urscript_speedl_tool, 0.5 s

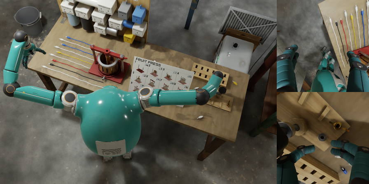R 565 1722 853, 4 100 2, -93 4 -38, 36, tips 0 -27 129, 12 26 130, -12 26 131. L -635 1456 939, 0 100 1, 72 -1 70, 126, tips 0 75 145, 12 -74 147, -12 -74 147. Base. Camera 1771, 2 90 44, 100 -3 0

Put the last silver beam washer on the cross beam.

speedl(in_tool([0.017, -0.003, 0.069, 0.00, 0.00, 0.00]), a=5) # right
rq_move(182) # right
set_thumb([0.000, 0.000, 0.000]) # right
set_index([0.000, 0.000, 0.000]) # right
set_middle([0.000, 0.000, 0.000]) # right
speedl(in_tool([0.000, 0.000, 0.000, 0.00, 0.00, 0.00]), a=5) # left
rq_move(0) # left
set_thumb([0.000, 0.000, 0.000]) # left
set_index([0.000, 0.000, 0.000]) # left
set_middle([0.000, 0.000, 0.000]) # left
set_base([0.000, 0.000, 0.000])
